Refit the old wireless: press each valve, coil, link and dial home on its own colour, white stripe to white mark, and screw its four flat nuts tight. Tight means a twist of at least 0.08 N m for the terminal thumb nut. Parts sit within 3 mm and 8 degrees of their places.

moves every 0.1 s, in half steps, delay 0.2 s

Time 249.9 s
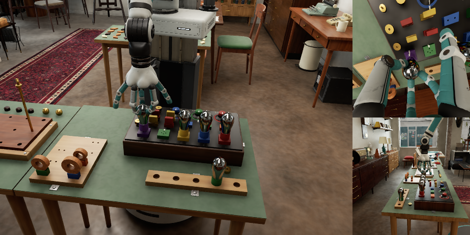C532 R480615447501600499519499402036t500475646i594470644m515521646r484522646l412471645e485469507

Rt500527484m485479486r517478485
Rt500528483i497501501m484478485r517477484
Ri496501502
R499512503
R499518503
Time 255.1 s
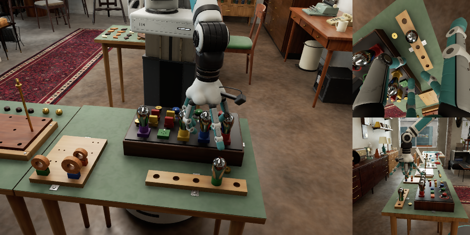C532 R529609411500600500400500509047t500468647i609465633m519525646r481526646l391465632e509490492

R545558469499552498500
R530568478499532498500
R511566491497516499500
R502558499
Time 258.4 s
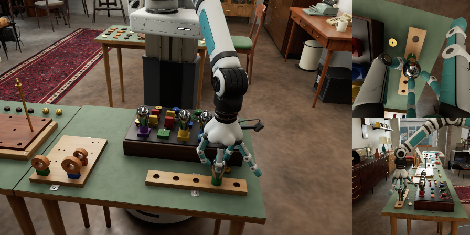C532 R540633403500600500425500434047t500468647i609465633m519525646r481526646l391465632e515513484

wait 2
R496498502t500504499m498498500r502497500
Rt500508499m496495500r504495500
Rt500511500m494493500r506492500
Rt500504500m495493500r503496500
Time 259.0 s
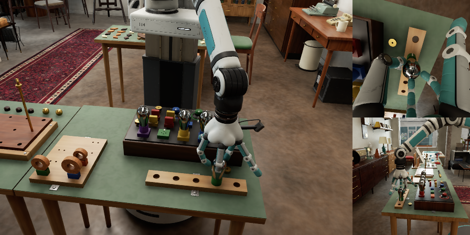C532 R540633403500600500425500434045t500470646i609465633m518525646r482525646l391465632e515513484

Rt500504498m498496498r503496498l497499497
R497496503t500517490i502499498m491488492r509487492l499500499
R497480503t500528482i499500501m486481486r515480486l502501502
R497458503500498500500t500530480i496501503m484478484r516478484l505501504
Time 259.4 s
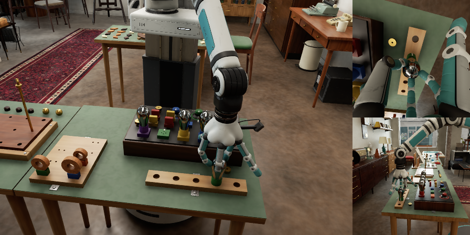C532 R540633403500600500425500434038t500473647i609465633m516522647r484522647l391465633e515513484

R491436510500488500500t500530480i495502504m484478484r516477484l506502504
R481424517500478500500t500529481i494502504l505502504
R473432523500468500500t500529482i494502504m484477484l505502504
R470452526500462500500i494502504l506502504
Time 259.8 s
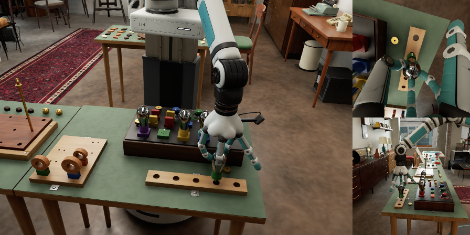C532 R538623404500600500429500430036t500476645i604466637m516522646r485521646l397466637e513502487

R469462529500458500500i493502504l504501503
R469464529501458502500i493502504l501500501
R466468532501456502500l501500501
R462474534500454500500i495502503r516477484l499500499
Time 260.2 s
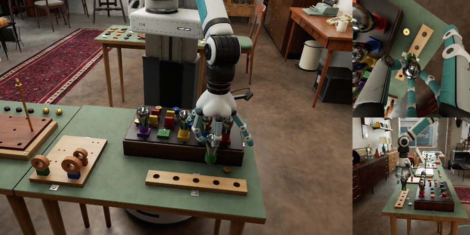C532 R532613409500600499452500412035t500475645i597469641m516522646r485521646l402468641e510491492

R461476535500452500500
R461478535500452500500
R459480535500452500500l502500501
R458484538501452502500i499500500l504501502
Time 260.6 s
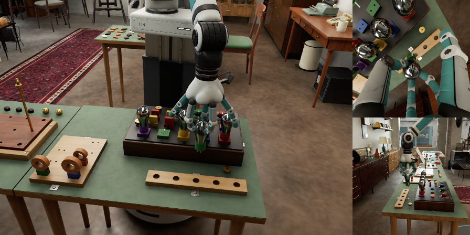C532 R524608416500600499485499401035t500475645i591471645m516522646r485521646l401468641e506482497

R460486537501450502500
R460486537502452499500l504501502
R459486535502454499500i499500500l504501502
R461486535500458500500
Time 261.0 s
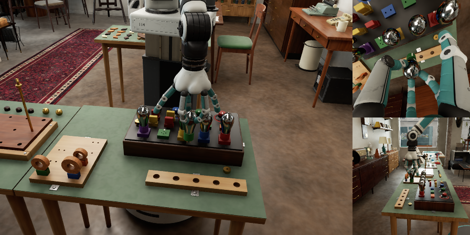C532 R516605423500600500522500402035t500475645i590471645m516522646r485521646l405469642e501475501

R461488535500460500500t500528482l504501502
R461490537501460502500
R454490540501464502500
R451492543500470500500
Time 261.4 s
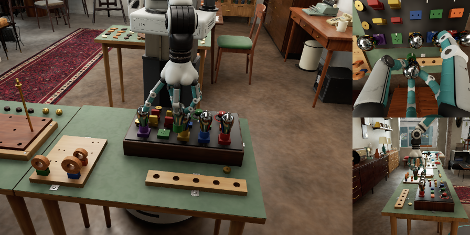C532 R507602431501600500552500414035t500475645i589471645m516522646r485521646l408470644e497470506

R458498538500482500500m483477484l502501500
R471504528500492500500
R485504515
hold
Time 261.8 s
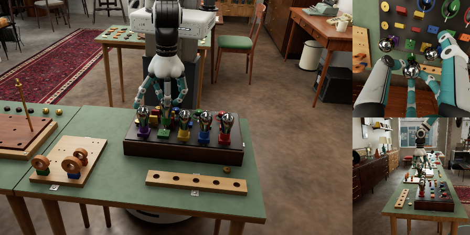C532 R498602439500600500567500426035t500475645i589471645m516522646r485521646l411471645e494466510

hold
R500510509
R501524517
R502530525498502501500
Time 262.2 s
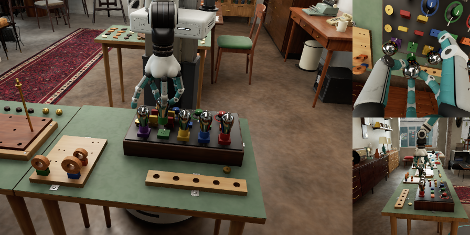C532 R497603440500600500567500426035t500475645i589471645m515522646r485521646l411471645e493466510

R501530528
R501534522
R499536512499502498500
R498532505
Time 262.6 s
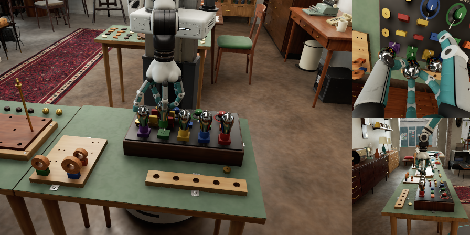C532 R498610444500600499566500425035t500475645i589471645m515522646r485521646l411471645e494468508

R499522503
R500512504
hold
hold
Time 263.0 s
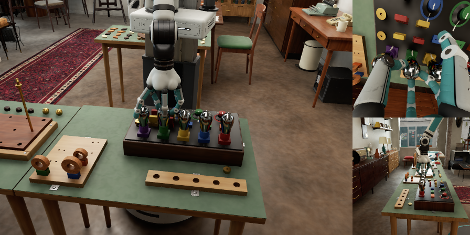C532 R498615445500600499566499425036t500476645i589471645m515522646r485521646l411471645e494470505

R499512503
R499518503
R499522503
R499524503
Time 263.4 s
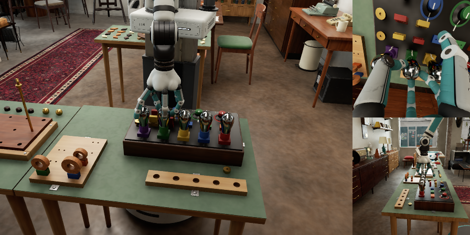C532 R498616445500600499566499425036t500476645i589471645m515522646r485521646l411471645e494471505

R500522504
R500526504
R499526503
R499524503t500529482m484478486
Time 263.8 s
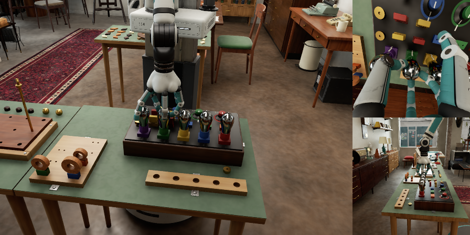C532 R498617445500600498566499425035t500475645i589471645m515521645r485521646l411471645e494471504

R499516503
R499508503
R499502503
R499498503
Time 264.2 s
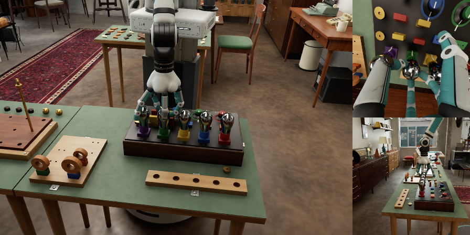C532 R498617445500600499566499425035t500475645i589471645m515521645r485520646l411471645e494471504

hold
hold
Rt500516493m492488494r509488494
R499498503500502500500t500499500m500499500r500499500
Rm500501500r500501500
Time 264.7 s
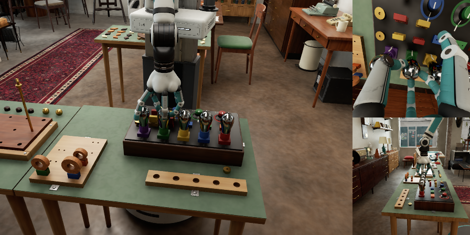C532 R498617445501600499566499425036t500475645i589471645m515521646r484521646l411471645e494471505

R499500503500498500500m500501500
R499500503500498500500t500500499r500500499
R499496503500502500500i502499499m501501500r499501500l498499499
R499484503500500500500t500498500i503499499m502502500r498503500l497499499
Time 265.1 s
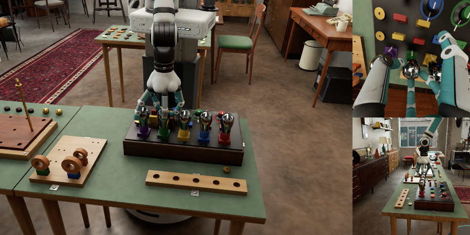C532 R498617445500600499566499425040t500472646i589471645m516523646r483522646l411471645e494471505

R499468503m502503500
R499450503i503499498m501502500l497499499
R503440501i511496493m501501500l489497494
R519442494t500498501i513496492r500501500l487496492
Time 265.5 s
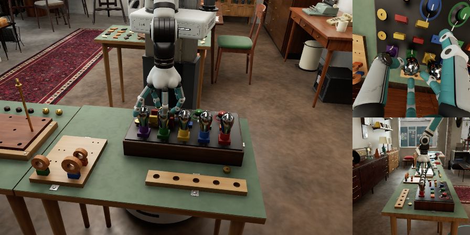C532 R498611445500600499566499425045t500470645i592470644m518525646r482525646l408470644e494467508

R535454485i515495490l487496492
R540468482i512496491m501501500l489496491
R535478485i508497493l491497493
R518488492i505498495l494498494
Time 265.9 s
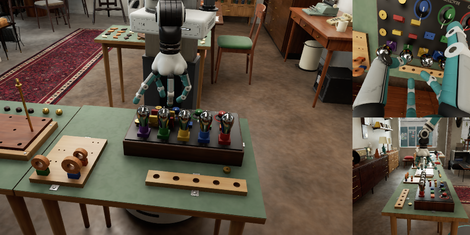C532 R504601442500600499566499425046t500469646i607465634m518525646r482525646l394466635e496464513

Rt500499500i503499497
R499498503l499500499
Rl497499497
R499498503l498499498
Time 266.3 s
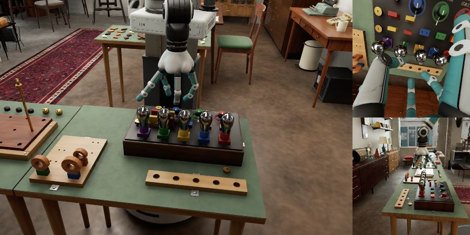C532 R507599441500600499566499425048t500468646i612463629m519526646r482525646l391465632e497464513

Rt500492503i497501503m505507503r495507503l501500501
Rt500473506i488504510m516522506r484522506l510503508
Rt500457504i479507515m527537503r473538503l519506512
Rt500451498i476508515m529540498r471540498l522507513
Rt500466495m521529495r479529495
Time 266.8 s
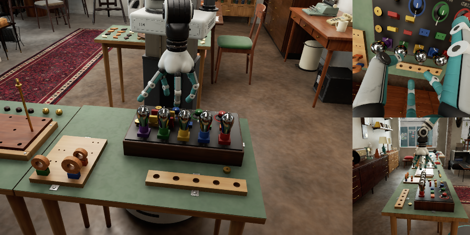C532 R507599441500600499566499425093t500444652i603466637m532544652r468543652l398467638e497464513

Rt500481495m511515495
hold
hold
Rt500504499i499501499m501501498r495507495l501500499
